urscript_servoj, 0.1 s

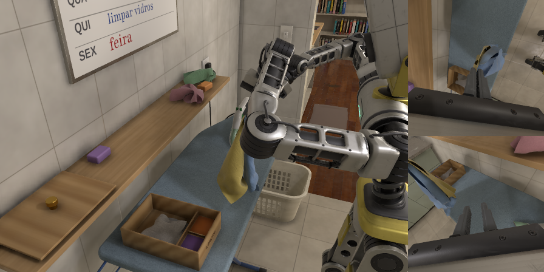R joints 141 77 -141 131 -86 28 4, 432 -185 1137, 56 59 -57, 73 -69 0, 22. L joints 98 19 -68 107 82 -109 -10, 422 27 1202, 38 -3 -92, -92 6 -38, 2. Torso joints 485. Base. Camera 236 941 1653, 30 -81 -50, -94 -33 -2
servoj([2.4637, 1.3492, -2.4627, 2.2852, -1.5054, 0.4927, 0.0690]) # right
rq_move(205) # right
servoj([1.7128, 0.3261, -1.1836, 1.8605, 1.4239, -1.8996, -0.1717]) # left
rq_move(250) # left
set_torso([0.485])
set_base([0.000, 0.000, 0.0000])

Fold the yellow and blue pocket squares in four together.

servoj([1.7871, 0.3398, -1.2018, 1.7989, 1.5148, -1.8890, -0.2049]) # left
rq_move(247) # left
